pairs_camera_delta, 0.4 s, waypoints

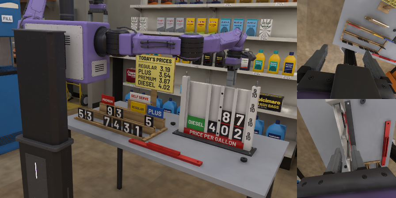R 396 -77 1265, -4 96 26, -58 19 -79, 26. L -312 -456 1625, -4 96 26, 91 15 -39, 94. Base. Camera 558, 4 -96 -26

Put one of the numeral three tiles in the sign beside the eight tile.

R: position x=-40 y=-57 z=-12 rotation rx=-0.1 ry=+0.2 rz=+0.2 | L: position x=+0 y=+0 z=+0 | base forward=+0 left=+0 turn_left=+0.1
